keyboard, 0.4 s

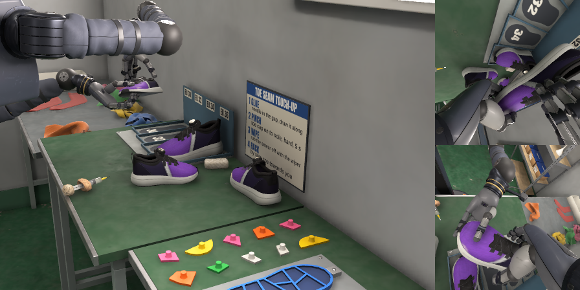R -260 367 1674, 32 94 -12, -88 34 33, 89, tips 15 -5 124, 21 99 125, 4 99 125, -13 99 121, -27 95 107. L -277 390 1596, 93 -35 -12, -33 -93 13, 20, tips 18 -30 123, 21 -67 125, 3 -63 125, -12 -59 121, -28 -88 110. Base. Camera 1504, 0 34 94, 100 0 0

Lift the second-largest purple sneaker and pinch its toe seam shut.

R> a2 r5 x10 thumb 0 8 0 index 0 -9 0 middle 0 -10 0 ring 0 -9 0 little 0 -9 4 L> x15 ring 0 1 0
